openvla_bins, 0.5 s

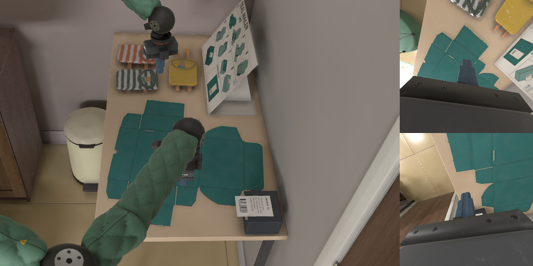R -48 141 1381, -8 66 74, 1 -74 67, 0. L -142 -228 1679, -9 67 74, 93 -21 30, 0. Camera 2097, 8 -67 -74

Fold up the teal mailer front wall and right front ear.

114 163 188 127 134 134 0 180 185 179 122 176 181 0
